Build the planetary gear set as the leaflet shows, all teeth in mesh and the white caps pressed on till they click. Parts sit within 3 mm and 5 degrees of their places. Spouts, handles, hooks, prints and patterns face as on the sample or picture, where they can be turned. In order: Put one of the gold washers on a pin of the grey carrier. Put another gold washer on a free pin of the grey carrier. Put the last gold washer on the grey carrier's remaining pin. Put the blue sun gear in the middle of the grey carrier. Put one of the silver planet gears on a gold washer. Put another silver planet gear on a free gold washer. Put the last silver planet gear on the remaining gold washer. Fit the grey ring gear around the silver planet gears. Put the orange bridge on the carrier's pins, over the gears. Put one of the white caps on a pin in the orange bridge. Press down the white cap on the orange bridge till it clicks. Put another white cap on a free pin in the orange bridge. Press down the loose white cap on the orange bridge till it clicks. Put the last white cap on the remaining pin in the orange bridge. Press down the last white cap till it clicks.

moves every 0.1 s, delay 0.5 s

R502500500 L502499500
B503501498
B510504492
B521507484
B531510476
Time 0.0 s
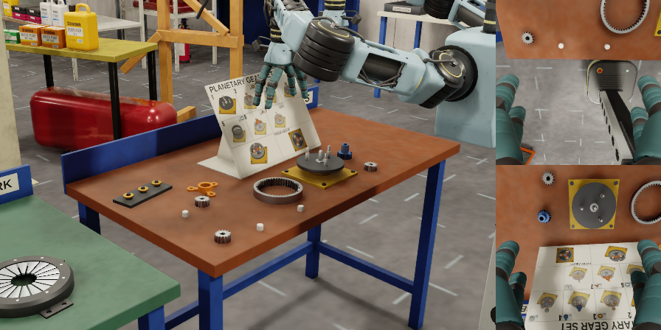C521 R564584703500600500431500428112t519434631i519566631m481566631r481434631e639541694 L522591607500600500569500572112t519566631i519434631m481434631r481566631e538548533

B539513470
B544515466
B548515464
B549516463
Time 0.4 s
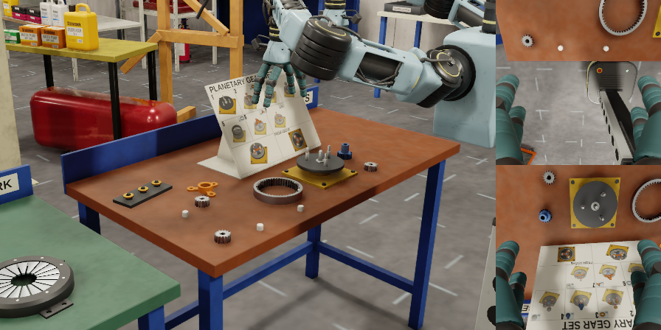C521 R563583706500600500429500429112t519434631i519566631m481566631r481434631e637541697 L520590612500600500571500570112t519566631i519434631m481434631r481566631e533548538

R504498499 B548515463
B544514465
B538512470
B531510476
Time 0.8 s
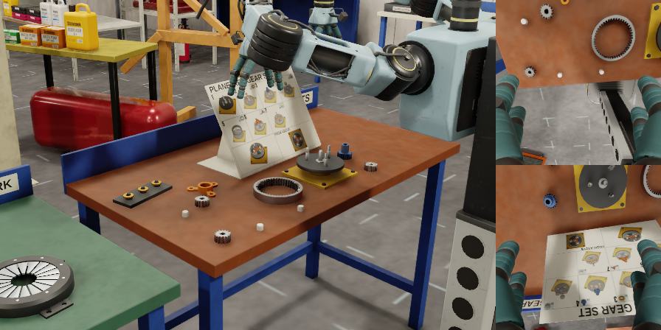C521 R556584725500600500422500437112t519434631i519566631m481566631r481434631e630541706 L503591635500600500578500563112t519566631i519434631m481434631r481566631e510548560

B522508483
B511504491
hold
hold
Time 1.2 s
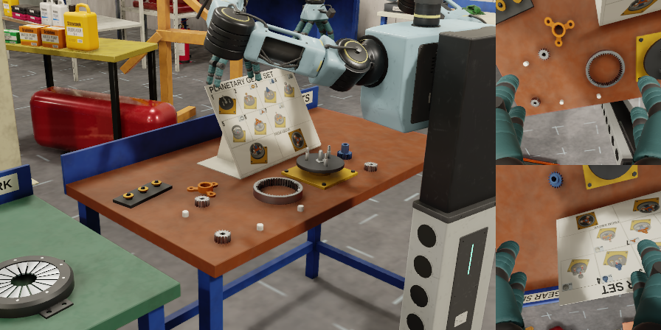C521 R552584744500600500416500446112t519434631i519566631m481566631r481434631e625541718 L490591660500600499584500554112t519566631i519434631m481434631r481566631e489548584

hold
hold
hold
hold
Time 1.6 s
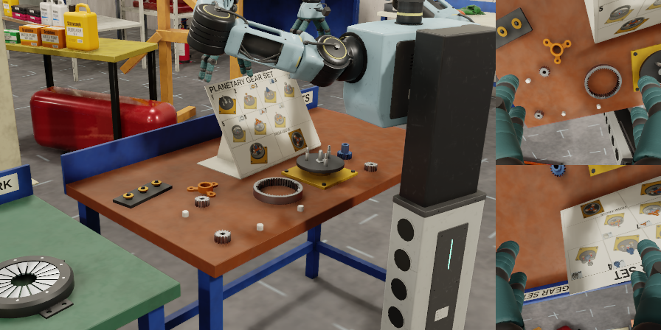C521 R552584749500600500414500448112t519434631i519566631m481566631r481434631e624541721 L487591668500600499586500551112t519566631i519434631m481434631r481566631e483548592

hold
hold
L497506497500502500500t500494500i500506500m500506500r500494500
L489515496500503500500t500488500i500512500m500512500r500488500
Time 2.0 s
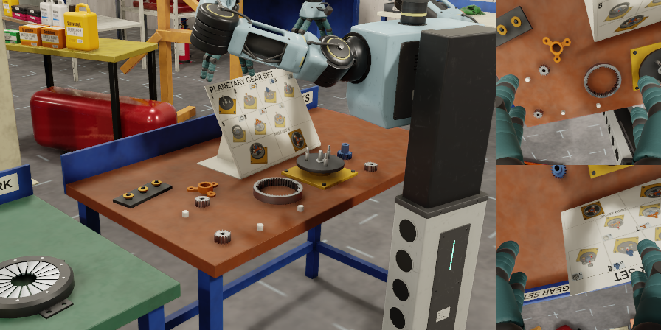C521 R552584749500600500414500448112t519434631i519566631m481566631r481434631e623541721 L487591668500600500586500551112t519566631i519434631m481434631r481566631e484548592

L478526493500506500500t500488500i500512500m500512500r500488500
L471534490500509500500t500489500i500511500m500511500r500489500
L466540488500513501500t500489500i500511500m500511500r500489500
L465543487501514501500t500489500i500511500m500511500r500489500
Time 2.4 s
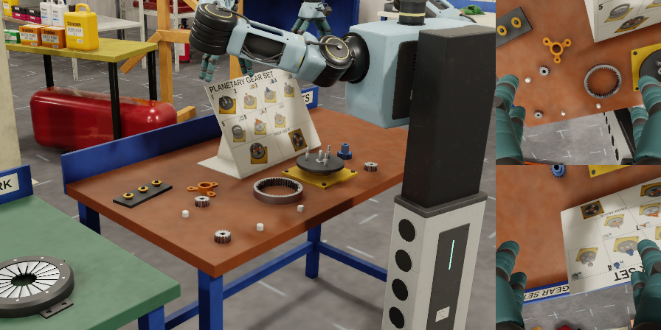C521 R552584749500600500414500448112t519434631i519566631m481566631r481434631e623541721 L486592667500600500586500550109t519562631i519437631m481437631r481563631e483549592

L464543486501516501500t500489500i500511500m500511500r500489500
L464543487501517501500t500489500i500511500m500511500r500489500
L463544487500518501500t500489500i500511500m500511500r500489500
L463544487500518501500t500490500i500511500m500511500r500489500
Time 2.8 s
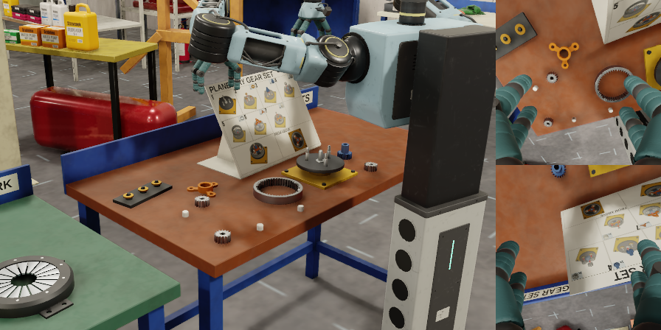C521 R552584749500600500414500448112t519434631i519566631m481566631r481434631e623541721 L477603664500600499591500541083t519549631i519450631m481450631r481550631e483554588

L463544487500518501500t500495500i500505500m500505500r500494500
L463544487501517501500t500496500i500505500m500505500r500495500
L463544487501517501500t500496499i500505499m500505499r500496499
L463544487501517501500t500490498i500514497m500514497r500486497
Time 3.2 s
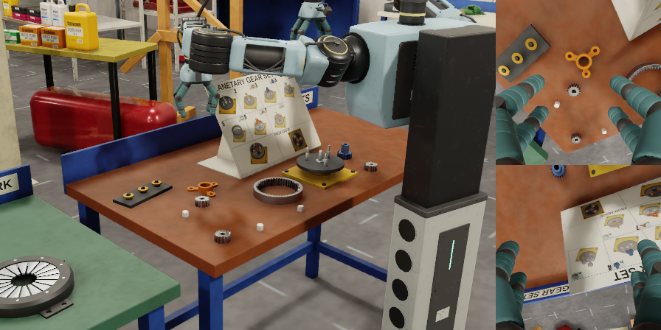C521 R552584749500600500414500448112t519434631i519566631m481566631r481434631e623541721 L461621659501600500598499518053t519533631i519464632m481464632r481536631e482560585

L463544487501516502500t500501500i500502500m500502500r500498500
L464543488501514502500t500503500
L466542489501511502500
L471539490501509502500
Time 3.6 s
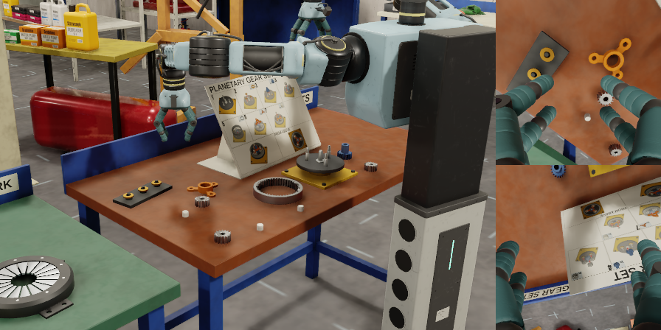C521 R552584749500600500414500448112t519434631i519566631m481566631r481434631e623541721 L449636655501600500600499499042t519528631i519470631m481470631r481530631e482563588

L479531493i500499500m500499500
L488522497
L496512499500501501500
hold
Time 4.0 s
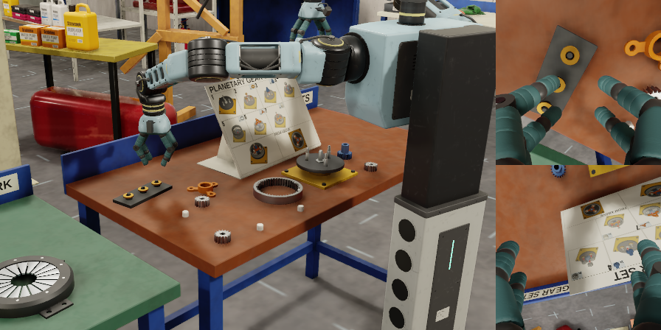C521 R552584749500600500414500448112t519434631i519566631m481566631r481434631e623541721 L435653650501600500598499481039t519528631i519473631m481473631r481527631e480567596

hold
hold
hold
hold
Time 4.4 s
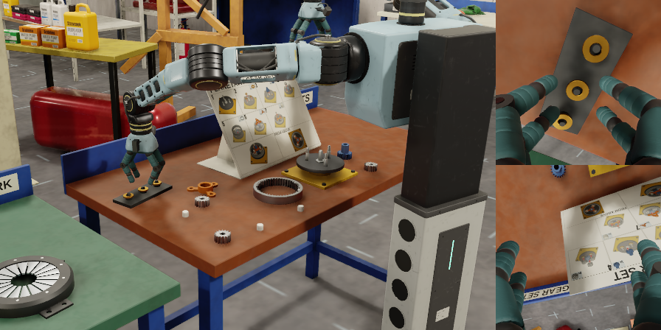C521 R552584749500600500414500448112t519434631i519566631m481566631r481434631e623541721 L429662649500600500597500476040t519528631i519472631m481472631r481528631e480572602

L502498500
L503497500
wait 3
L500506496t500496501i500505500m500505500r500495500
L499513493
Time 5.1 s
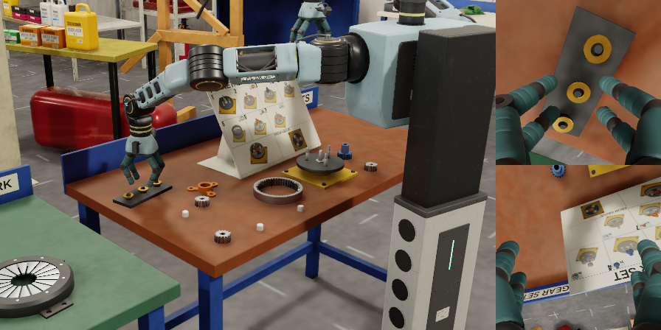C521 R552584749500600500414500448112t519434631i519566631m481566631r481434631e623541721 L429662649500600500597500476040t519528631i519472631m481472631r481528631e480572602

L499517494t500496500i500505500m500505500r500495500
L500516497t500494500i500505500m500505500r500495500
L501510500t500494500i500505500m500505500r500495500
Lt500495500i500505500m500505500r500495500
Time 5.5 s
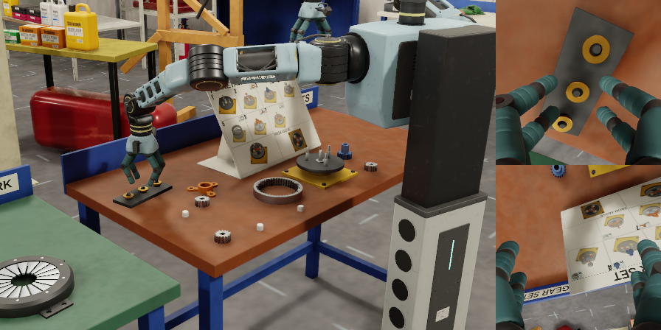C521 R552584749500600500414500448112t519434631i519566631m481566631r481434631e623541721 L429663648500600500597500476038t519527631i519473631m481473631r481527631e480572602

Lt500494500i500505500m500505500r500495500
Lt500494500i500505500m500505500r500494500
L501500499t500495500i500505500m500505500r500494500
Lt500494500i500505500m500505500r500493500
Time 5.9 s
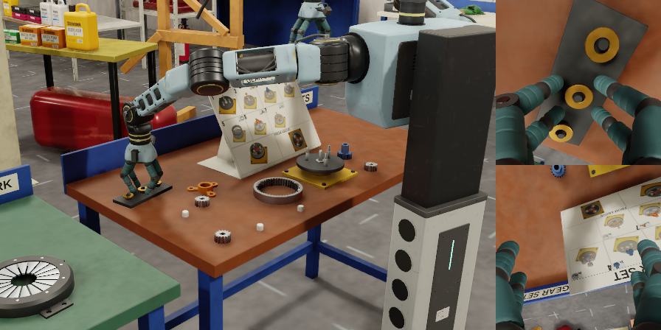C521 R552584749500600500414500448112t519434631i519566631m481566631r481434631e623541721 L429669647500600500597500476024t519520631i519480631m481480631r481520631e480576604

Lt500494500i500505500m500505500r500493499
Lt500494500i500501500m500505500r500492499
Lt500500499m500503500r500492499
Lt500501499m500500499r500492499
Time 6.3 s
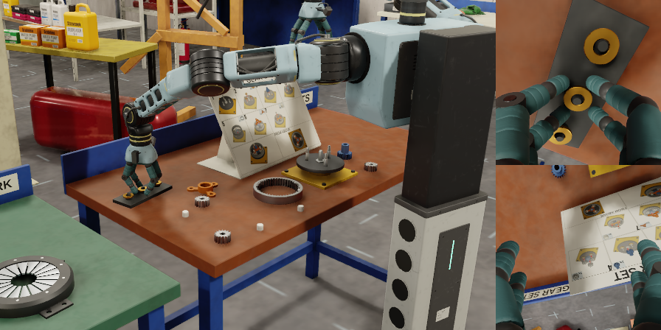C521 R552584749500600500414500448112t519434631i519566631m481566631r481434631e623541721 L429669647500600500597500476013t519514631i519485631m481485631r481518632e480576604

Lr500493499
Lr500493499
Lr500493499
Lt500499500i500502499m500501500r500496499
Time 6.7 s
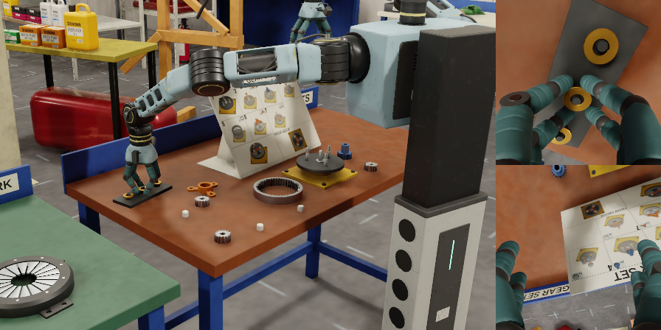C521 R552584749500600500414500448112t519434631i519566631m481566631r481434631e623541721 L429669647500600500597500476007t519510631i519487632m481489632r481513632e480576604

Lt500496498i500508497m500506498r500492496
Lt500493497i500512495m500511496r500488494
Lt500492496i500513494m500513494r500486493
Lt500493497i500511495m500511495r500488494
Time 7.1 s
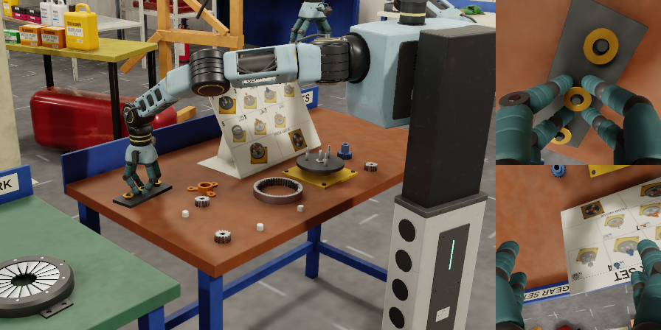C521 R552584749500600500414500448112t519434631i519566631m481566631r481434631e623541721 L429669647500600500597500476008t519511631i519487631m481488631r481510632e480576604

Li500510496
hold
hold
L502488500
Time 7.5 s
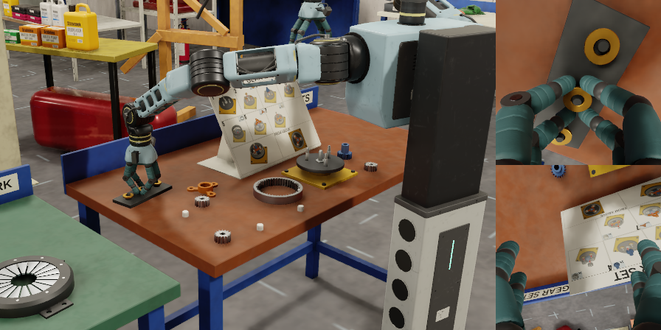C521 R552584749500600500414500448112t519434631i519566631m481566631r481434631e623541721 L429669647500600500597500476001t519508630i519491630m481492630r481507630e480576604

L505477501
L518467506
L534464511
L548468517
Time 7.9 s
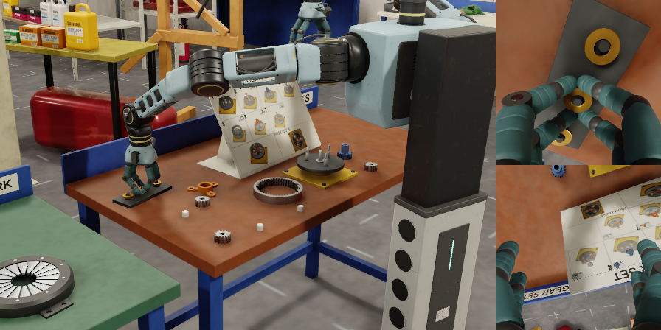C521 R552584749500600500414500448112t519434631i519566631m481566631r481434631e623541721 L429669647500600500597500476000t520506629i519491630m481492629r481506630e480576604

L556475521
L561482523500500499500
L562487524
L563491523
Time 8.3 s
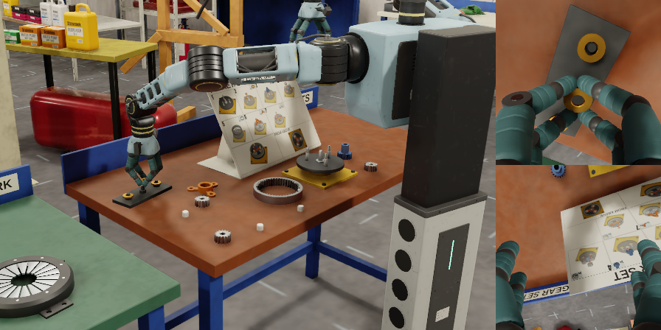C521 R552584749500600500414500448112t519434631i519566631m481566631r481434631e623541721 L434660649499600500597501476000t520506629i519491630m481492629r481506630e480570597

L564492524
L564492524
L564492524e498496520
L564493523e497495524
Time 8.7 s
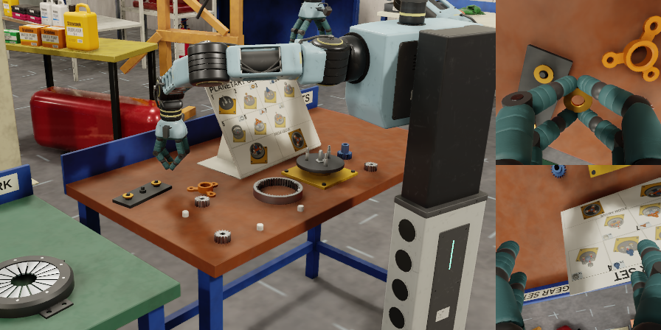C521 R552584749500600500414500448112t519434631i519566631m481566631r481434631e623541721 L455652657499600500597501476000t520506629i519491630m481492629r481506630e481568590

L564493523e498494530
L564493523e499494535
L564492524
L564493524
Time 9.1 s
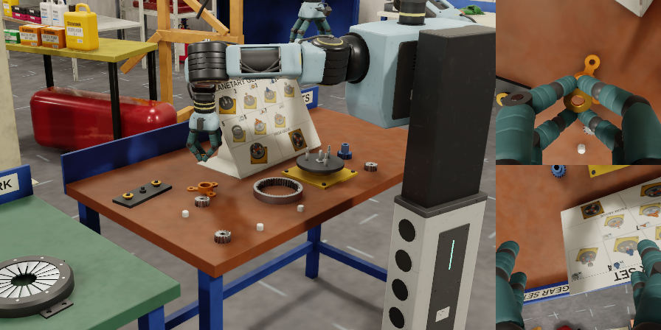C521 R552584749500600500414500448112t519434631i519566631m481566631r481434631e623541721 L477649666499600500597501476000t520506629i519491630m481492629r481506630e480567594

L564493524
L564493523e510496550
L564493523e514496552
L563494523e519497554
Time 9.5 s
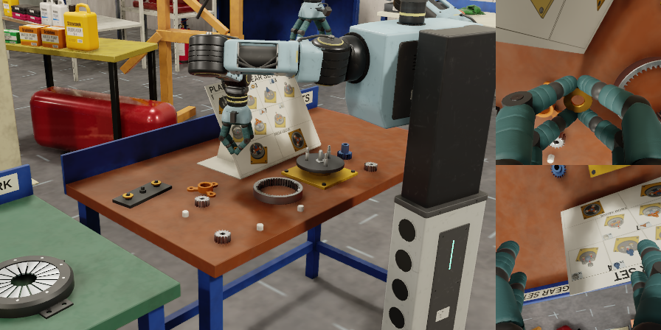C521 R552584749500600500414500448112t519434631i519566631m481566631r481434631e623541721 L500647674499600500597501476000t520506629i519491630m481492629r481506630e480565605

L562497523
L559504522
L553511519
L536516513
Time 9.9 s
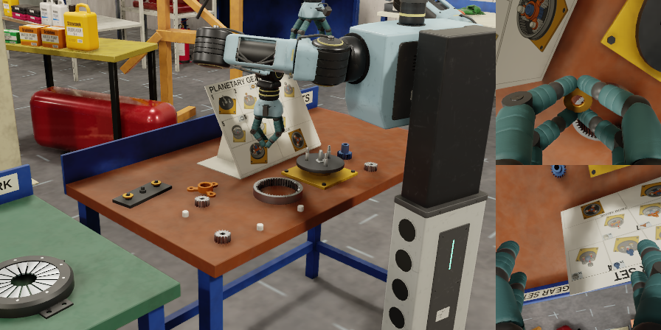C521 R552584749500600500414500448112t519434631i519566631m481566631r481434631e623541721 L526644684499600500597501476000t520506629i519491630m481492629r481506630e483563623

L518518506
L506513501
L501506499
hold
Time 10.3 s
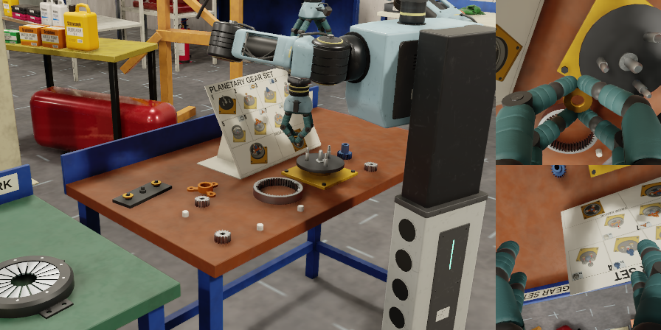C521 R552584749500600500414500448112t519434631i519566631m481566631r481434631e623541721 L546646692499600500597501476000t520506629i519491630m481492629r481506630e492565641

hold
hold
R501500499
hold
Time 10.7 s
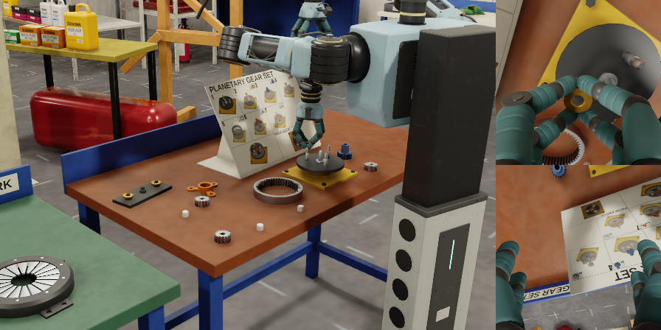C521 R552584749500600500414500448112t519434631i519566631m481566631r481434631e623541721 L549650693500600500597500476000t520506629i519491630m481492629r481506630e495568645

L499500499
hold
hold
L501500499
hold
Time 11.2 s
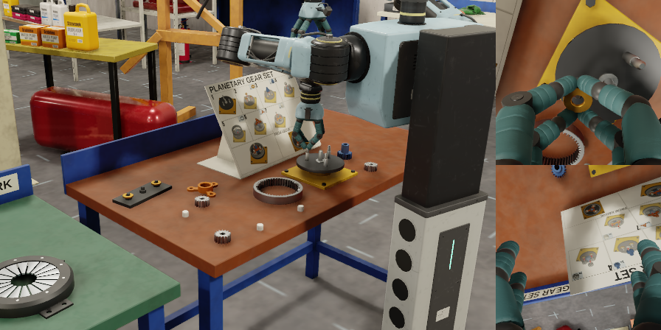C521 R552584749500600500414500448112t519434631i519566631m481566631r481434631e623541721 L549650693500600500597500476000t520506629i519491630m481492629r481506630e495568645

hold
L501505499
L501510498e503501504
L501513498e504505504
L501513499e503507503
L501514499e503509503
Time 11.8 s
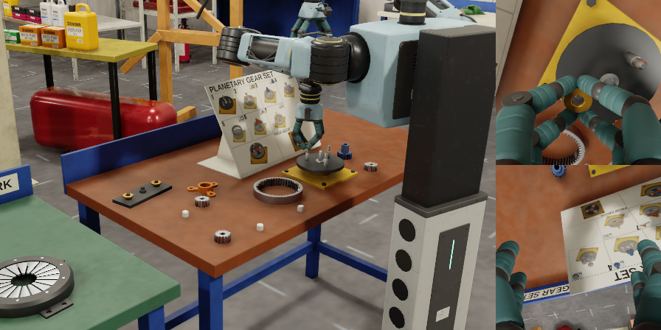C521 R552584749500600500414500448112t519434631i519566631m481566631r481434631e623541721 L548651693500600500597500476000t520506629i519491630m481492629r481506630e495568645

L501515499e503509503
L501513499e502507502
L501511499
L500507499
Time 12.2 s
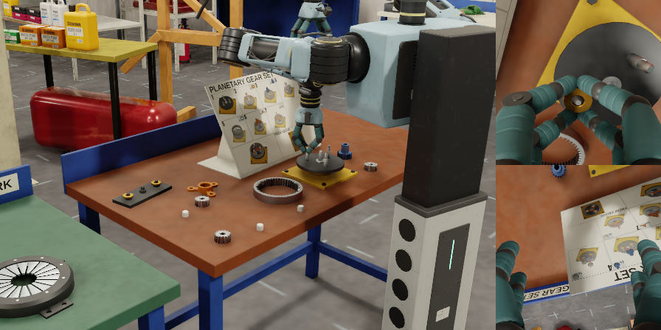C521 R552584749500600500414500448112t519434631i519566631m481566631r481434631e623540721 L549655693500600500597500476000t520506629i519491630m481492629r481506630e496569646

hold
L500501499
hold
hold
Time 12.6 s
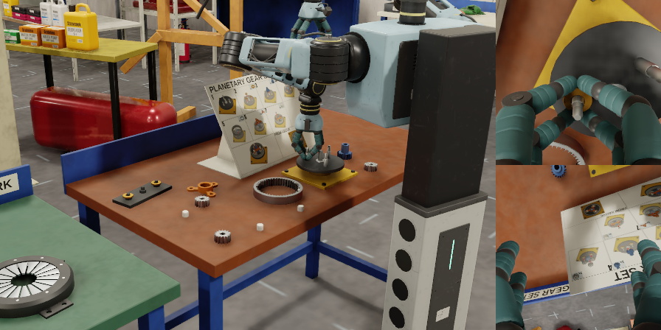C521 R552584749500600500414500448112t519434631i519566631m481566631r481434631e623541721 L549660693500600500597500476000t520506629i519491630m481492629r481506630e496572647

Lt499498499i500507497m500507497r500492497
L500498500t499507501i500497500m500496500r500504500
L500490499t499518502i500485501m500484501r500517501
L500479499t499519501i500481501m500481501r500521501
L496465497500502500500t500515501i500483501m500482501r500520501
L489458494500503500500t500507500i500491500m500491500r500510500
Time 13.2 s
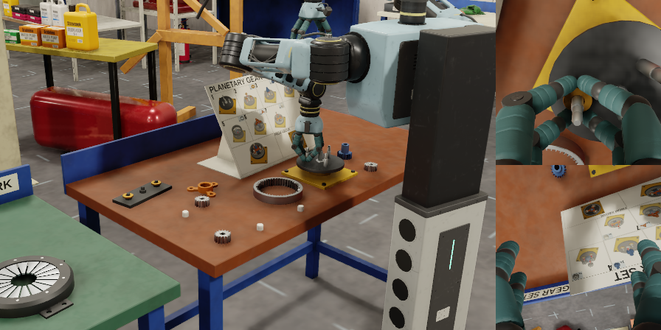C521 R552584749500600500414500448112t519434631i519566631m481566631r481434631e623541721 L549660693500600500597500476000t520506629i519491630m481492629r481506630e497572647

L472467487500506500500i500497500m500497500r500503500e481480472
L456481481500509500500e478486463
L445494477499511500500
L442500476499512500500
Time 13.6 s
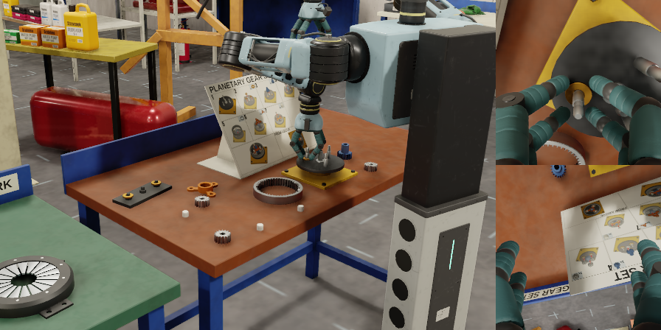C521 R552584749500600500414500448112t519434631i519566631m481566631r481434631e623541721 L548656693500600501597500476031t519524631i519477631m481477631r481522631e495569645

L442504475499513501500
L442504476500514501500
L442504476500514501500e490502453
L442504476500515501500e494499458
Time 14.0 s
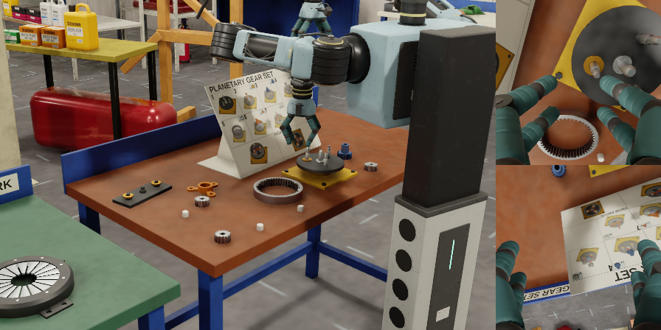C521 R552584749500600500414500448112t519434631i519566631m481566631r481434631e623541721 L534645687500600501594500466041t519528631i519472631m481472631r481528631e487563632

L443504476499515501500e496501460
L443503476499515501500e499503465
L442504477499515501500e500505468
L442504478500515501500e502503474
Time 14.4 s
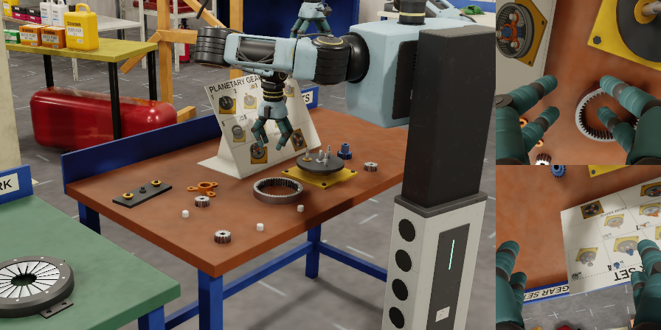C521 R552584749500600500414500448112t519434631i519566631m481566631r481434631e623541721 L515646680500600501588500452041t519528631i519472631m481472631r481528631e481564613

L442505479500515501500
L442506481500515501500
L441508484500515501500
L441510486500514501500
